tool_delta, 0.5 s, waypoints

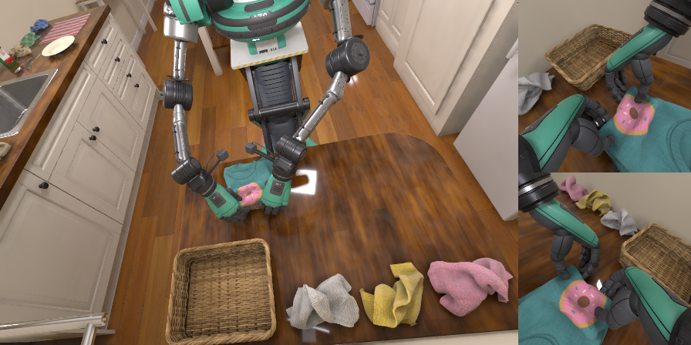R -203 708 362, 20 91 35, 48 22 -85, 24, tips 14 27 124, 21 66 125, 4 66 125, -12 67 121, -27 68 110. L -122 709 375, -25 91 33, 33 -24 91, 24, tips 14 -27 125, 21 -65 125, 4 -65 125, -13 -66 121, -28 -68 109. Base. Camera 1556, -17 82 55, 98 20 0

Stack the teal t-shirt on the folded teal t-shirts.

R500508497484493497515t501490500i500510500m500510500r500510500l500511500 L501491497517494503512t500508500i500491500m500491500r500491500l500490500 B500500500
